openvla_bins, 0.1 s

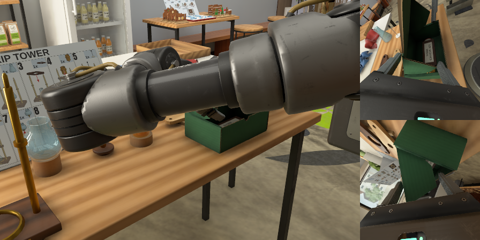R 218 -98 1029, -75 66 -7, 65 72 -25, 92. L 88 -49 928, 45 21 87, 43 80 -41, 93. Base. Camera 476, -1 -91 -42

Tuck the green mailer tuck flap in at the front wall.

130 126 128 123 132 130 228 127 127 127 128 125 122 227 128 128 128
